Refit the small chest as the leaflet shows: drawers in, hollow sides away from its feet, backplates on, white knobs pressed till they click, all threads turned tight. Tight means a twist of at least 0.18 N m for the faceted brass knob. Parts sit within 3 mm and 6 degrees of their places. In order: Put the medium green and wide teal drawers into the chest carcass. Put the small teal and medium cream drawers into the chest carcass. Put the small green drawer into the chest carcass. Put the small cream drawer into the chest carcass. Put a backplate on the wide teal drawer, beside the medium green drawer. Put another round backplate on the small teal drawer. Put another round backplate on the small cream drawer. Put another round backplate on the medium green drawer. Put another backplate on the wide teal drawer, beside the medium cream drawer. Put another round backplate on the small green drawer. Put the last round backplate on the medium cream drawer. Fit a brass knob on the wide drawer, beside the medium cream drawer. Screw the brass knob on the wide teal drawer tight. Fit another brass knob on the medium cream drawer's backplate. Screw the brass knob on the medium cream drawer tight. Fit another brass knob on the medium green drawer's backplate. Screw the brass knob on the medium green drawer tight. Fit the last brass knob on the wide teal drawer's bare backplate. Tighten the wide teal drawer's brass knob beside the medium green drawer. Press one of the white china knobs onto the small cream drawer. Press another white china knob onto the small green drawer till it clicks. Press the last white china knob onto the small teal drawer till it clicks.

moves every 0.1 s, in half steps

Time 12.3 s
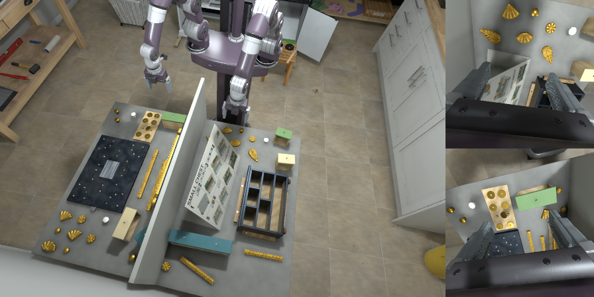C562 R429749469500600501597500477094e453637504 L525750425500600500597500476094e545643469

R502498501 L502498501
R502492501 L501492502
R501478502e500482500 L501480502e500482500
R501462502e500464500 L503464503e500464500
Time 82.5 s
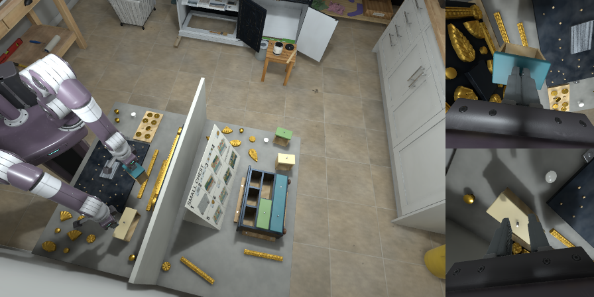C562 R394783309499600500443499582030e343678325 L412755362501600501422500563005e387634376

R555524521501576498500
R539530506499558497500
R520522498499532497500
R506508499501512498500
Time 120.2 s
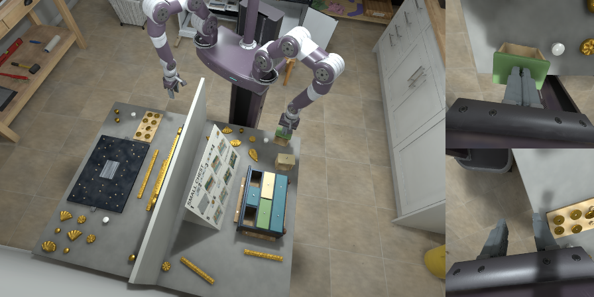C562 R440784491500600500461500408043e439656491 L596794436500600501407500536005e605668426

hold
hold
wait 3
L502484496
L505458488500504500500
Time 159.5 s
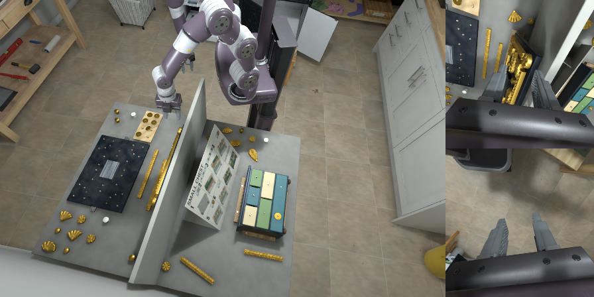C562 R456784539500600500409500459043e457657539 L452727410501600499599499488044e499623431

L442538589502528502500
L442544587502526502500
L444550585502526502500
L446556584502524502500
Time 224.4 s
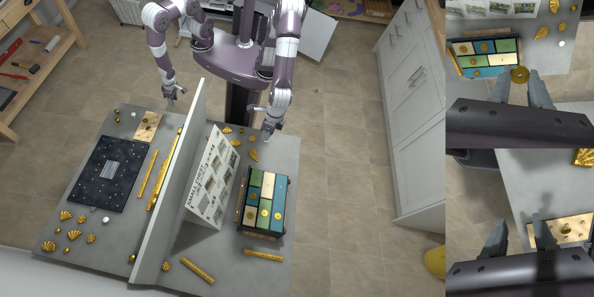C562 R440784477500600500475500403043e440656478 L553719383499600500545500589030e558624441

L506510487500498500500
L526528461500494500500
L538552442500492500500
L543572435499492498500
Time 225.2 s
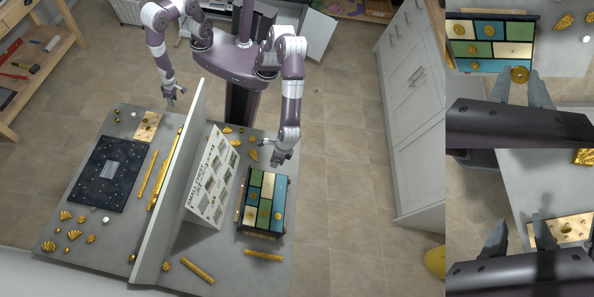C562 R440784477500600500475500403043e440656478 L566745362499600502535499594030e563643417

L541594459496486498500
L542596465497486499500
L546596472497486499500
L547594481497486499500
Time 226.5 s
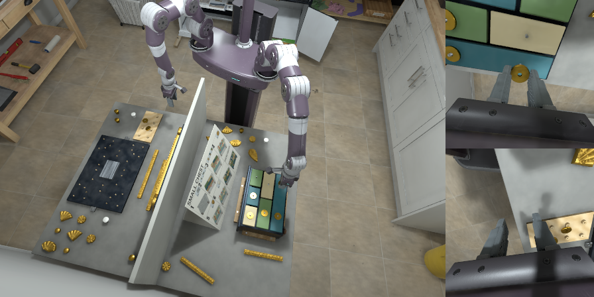C562 R440784477500600500475500403043e440656478 L580778353500600501521499598030e572671402

hold
L498496501
hold
hold
hold
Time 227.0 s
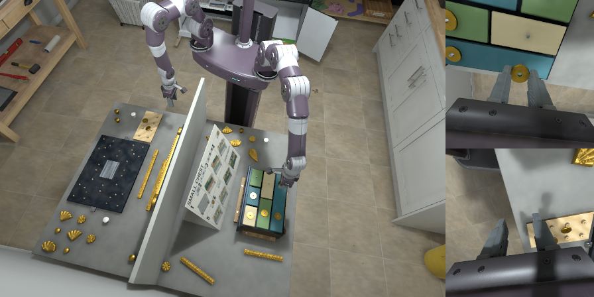C562 R440784477500600500475500403043e440656478 L580777353500600500521499598030e572672402

L509500507498500501500
L517502509498500504500
L514500508
L507498503498500501500
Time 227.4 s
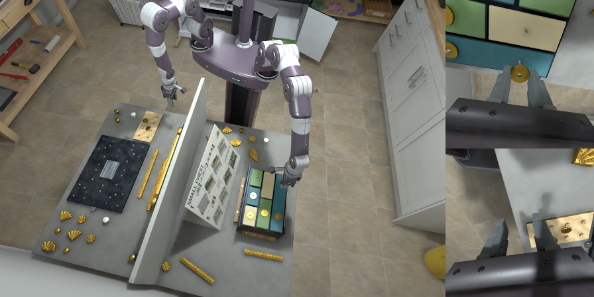C562 R440784477500600500475500403043e440656478 L583778354499600499521501598030e574671403

hold
hold
hold
hold
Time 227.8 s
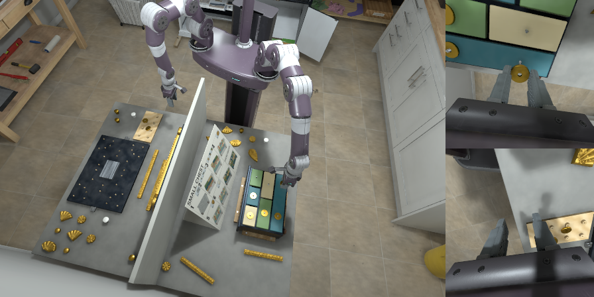C562 R440784477500600500475500403043e440656478 L583778354499600499521501598030e574671403

L498512504
L498528504
L499536503
L499532503
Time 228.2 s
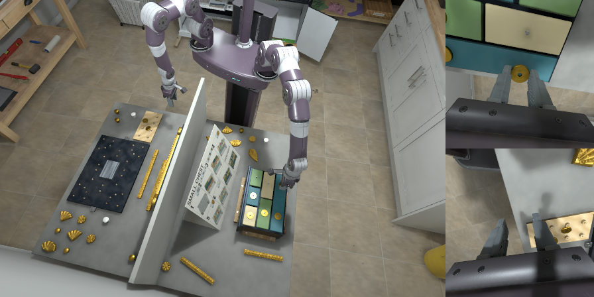C562 R440784477500600500475500403043e440656478 L583784354499600499521501598030e574675401

L499524503
L499516503
L499512503
L499510503
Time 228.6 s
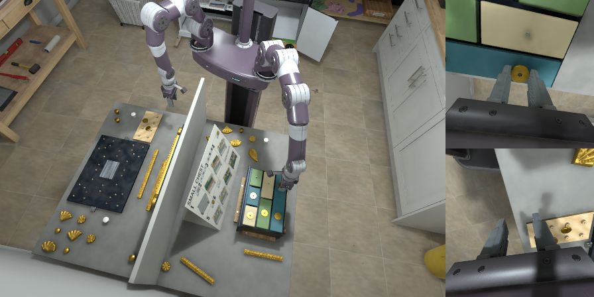C562 R440784477500600500475500403043e440656478 L583788354499600499521501598030e574679401

L499512503
L499516503
L499512503
hold
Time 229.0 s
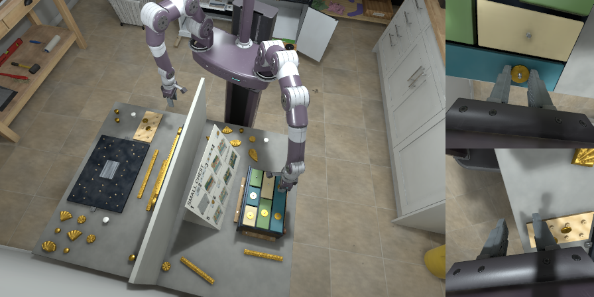C562 R440784477500600500475500403043e440656478 L583791354499600499521501598030e574682400

hold
hold
hold
L499498503500500500514
hold
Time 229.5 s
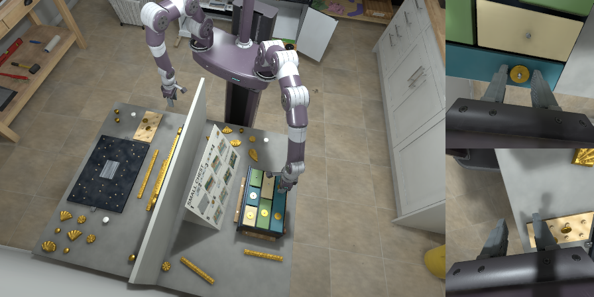C562 R440784477500600500475500403043e440656478 L582791354499600499521501598044e574682400

hold
hold
R493494492502504499500 L494484506
R481484472503512498500 L482460509500504500500
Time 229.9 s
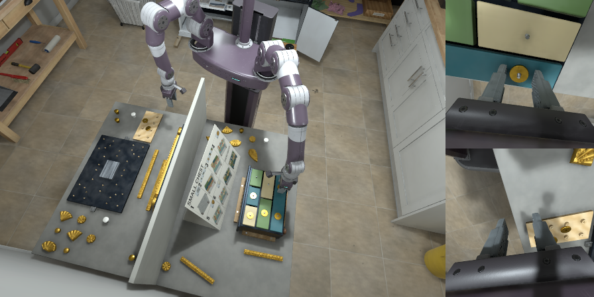C562 R439783475500600501473501404043e440656478 L582789354499600499521501598044e574681400

R466484462504516495500e490490487 L466452513500508500500e490474503
R457496463503518493500e489496493 L450464518500508500500e469460507
R453508468505518492500 L440478520499508498500
R445516475501516490500 L433484524501510497500
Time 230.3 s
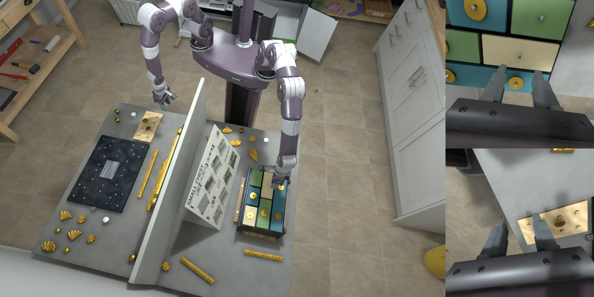C562 R430783467506600504461506408043e437657476 L571783357500600499527501596044e568672402

R432524487495514484500 L420488529502512499500
R424532497488510479500 L412494536502512499500
R419540497483508480500 L420500541502510499500
R422546491481508481500 L440504536501506502500
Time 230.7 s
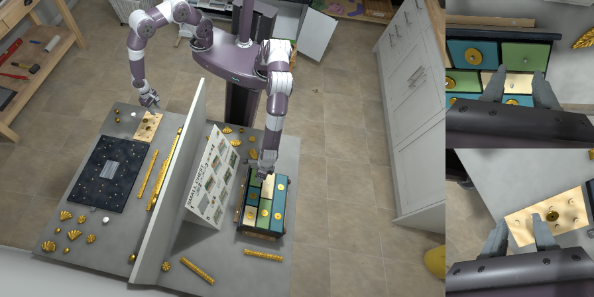C562 R414791465520598495455504411043e425667482 L554782364501600500535500594044e557668404

R434548479483510482500 L470502520501504502500
R443552467486510485500e446580504 Le497502502
R447556457490510487500
R453558456496508489500 L504500500
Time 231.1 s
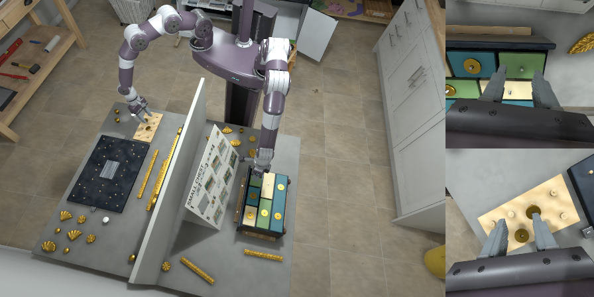C562 R402802457531594485450503414043e414685484 L552783365500600500536500593044e555668405

R467554464498508492500
R483542475498506497500
R495520487
R501504497
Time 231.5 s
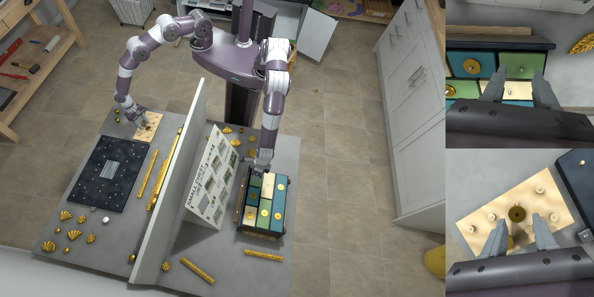C562 R398809453534593483447504415043e412699483 L552783365500600500536500593044e555668405

hold
hold
hold
hold
R502498499
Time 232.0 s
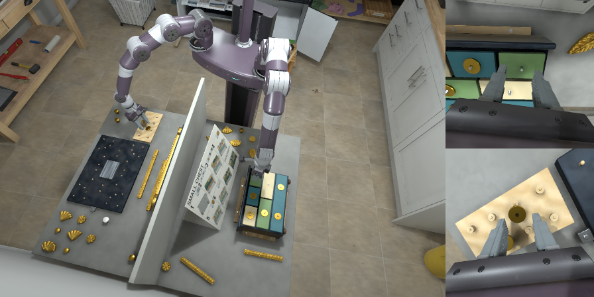C562 R398809453533593483447503415043e412698483 L552783365500600500536500593044e555668405

hold
L503500501
hold
hold
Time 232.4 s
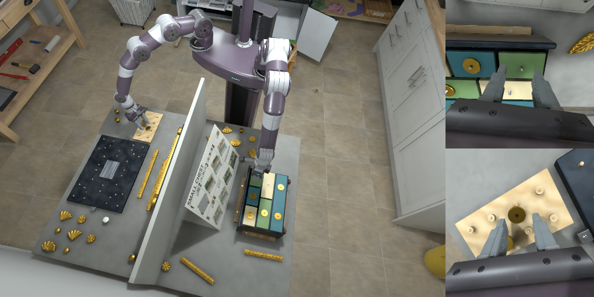C562 R398809452533593483447503415043e412698483 L552783365500600500536500593044e555668405

R512508500503500501500
R520516498505500501500
R520522498 L501498502
R513520499
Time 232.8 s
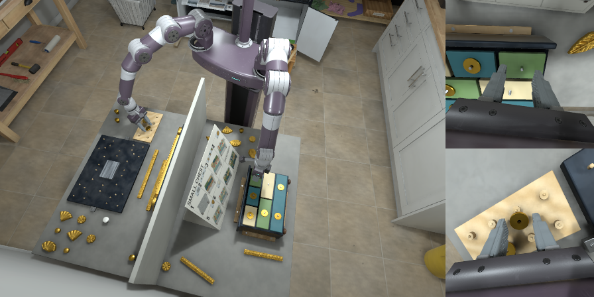C562 R401813452533593485447505415043e414700481 L552783365500600500536500593044e555668405

R507512500
hold
hold
R503500501500500500484 L501498502500500500497
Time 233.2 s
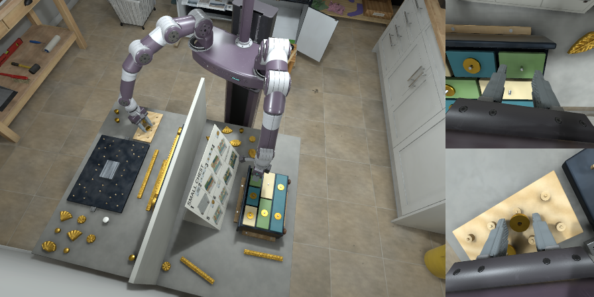C562 R401814452532593485447505415042e414702481 L552783365500600500536500593044e555668405

hold
hold
hold
R500496504 L492496510500502500500
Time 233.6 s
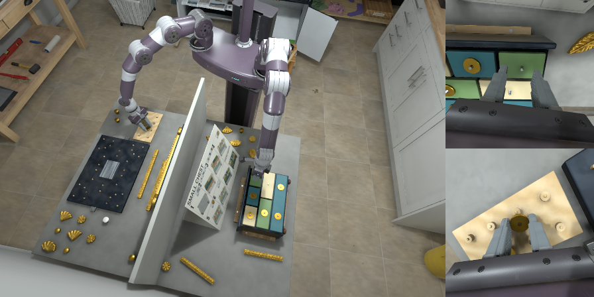C562 R401814452532593485447505415031e414701481 L552783365500600500536500593041e555668405

R498486504 L478492522500508500500
R501466506500498500500 L463494539500514500500
R513442511500494500500 L447502555500518500500
R530426515500490500500 L440504567500518500500
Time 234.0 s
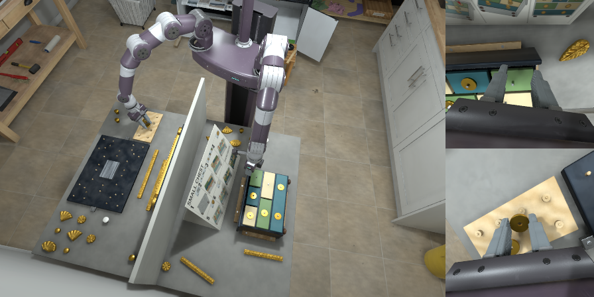C562 R403806453532594486449505414031e414694481 L543783374501600500545500589041e550665407

R545414517502488499500 L436496569498516501500
R555408518502486499500 L441494565499516503500
R558406519502486499500 L451498558501520502500
R555408521502486499500 L466502541501518502500
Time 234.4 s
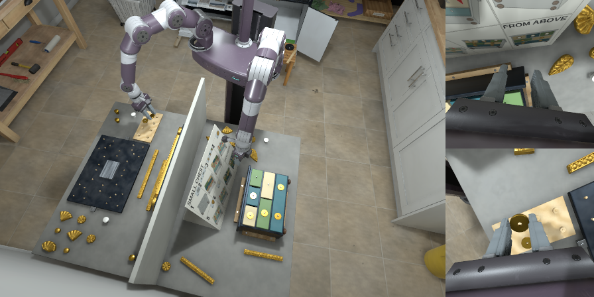C562 R413787457533594489457505410031e419673481 L531783386500600499557500582041e540661413

R553406522501488497500 L485502521
R549406524501490497500
R544404527502492499500 L503498501500500500500
R541402529502494499500
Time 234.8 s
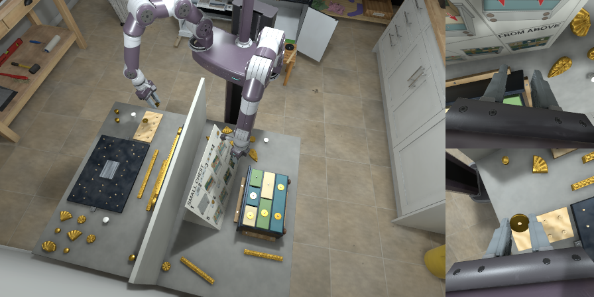C562 R422768462533594492463505407031e427654485 L530783388500600500559500581041e539661414

R539402530501494497500 L501498502
R539402530501494497500
R537402531501494497500
R539402530
